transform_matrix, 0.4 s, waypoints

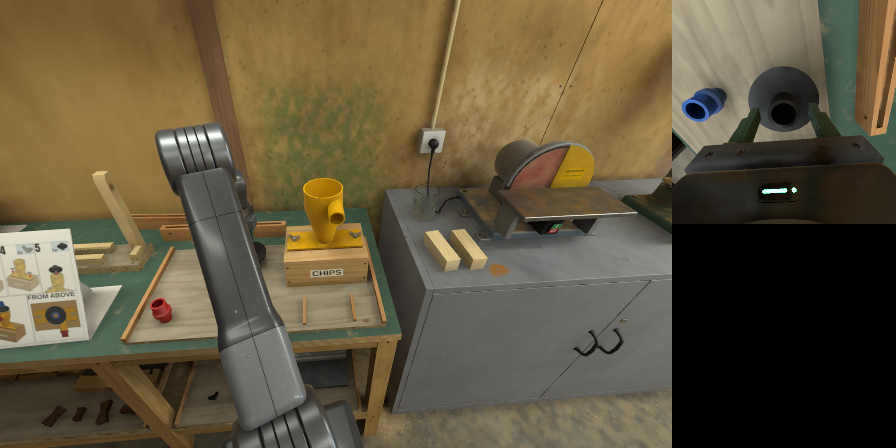R 693 46 93, 0 0 -100, 92 -39 0, 70. Base. Camera -84 -24 729, 76 -23 -61, -29 -96 0
matrix: 0.393 0.920 0.000 0.693 0.920 -0.393 -0.003 0.046 -0.003 0.002 -1.000 0.093; gripper: 0.070
base: 0.000 0.000 0.000

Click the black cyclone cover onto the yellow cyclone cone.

matrix: 0.393 0.920 0.001 0.693 0.920 -0.393 -0.003 0.046 -0.002 0.003 -1.000 0.071
